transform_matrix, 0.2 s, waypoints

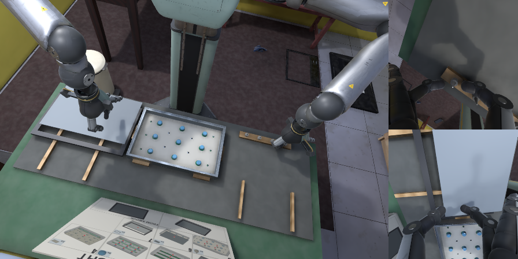R 484 -196 947, 0 0 -100, -100 0 0, 28, tips 0 -24 145, 23 101 131, 0 22 147, -23 101 131. L 352 472 865, -9 16 -98, 50 -85 -19, 27, tips 0 23 129, 23 -101 131, 0 -22 130, -23 -100 132. Base. Camera 791 114 1608, -48 -1 -88, -21 97 11
right matrix: 0.000 -1.000 -0.001 0.484 -1.000 0.000 0.003 -0.196 -0.003 0.001 -1.000 0.947; gripper: 0.028; thumb: 0.000 -0.024 0.145; index: 0.023 0.101 0.131; middle: 0.000 0.022 0.147; ring: -0.023 0.101 0.131
left matrix: 0.863 0.497 -0.095 0.352 0.506 -0.847 0.162 0.472 0.000 -0.188 -0.982 0.865; gripper: 0.027; thumb: 0.000 0.023 0.129; index: 0.023 -0.101 0.131; middle: 0.000 -0.022 0.130; ring: -0.023 -0.100 0.132
base: 0.000 0.000 0.000

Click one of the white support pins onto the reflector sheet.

right matrix: 0.000 -1.000 0.000 0.484 -1.000 0.000 0.003 -0.196 -0.003 0.000 -1.000 0.947; index: 0.023 0.103 0.128; ring: -0.023 0.103 0.128
left matrix: 0.863 0.497 -0.092 0.352 0.505 -0.848 0.161 0.471 0.002 -0.185 -0.983 0.859; index: 0.023 -0.103 0.129; middle: 0.000 -0.021 0.131; ring: -0.023 -0.103 0.128
